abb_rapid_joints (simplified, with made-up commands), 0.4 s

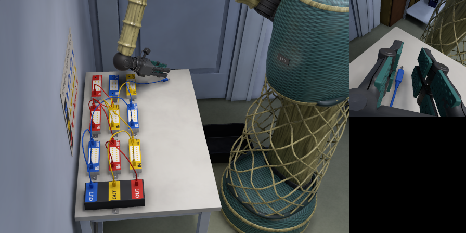R joints 121 42 6 101 -34 -86 16, 461 -461 67, -87 14 -48, 16 99 0, 26. Torso joints 714. Camera 1384 811 1219, -46 -58 -68, -81 59 4
MoveAbsJ [121.0,42.1,6.1,101.0,-33.6,-86.4,15.6], v10, fine, tool0;
g_MoveTo 26.0;
Set_torso [713.6];

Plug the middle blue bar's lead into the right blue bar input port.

MoveAbsJ [118.9,41.9,6.2,100.0,-33.6,-86.5,14.9], v40, fine, tool0;
Set_torso [714.9];
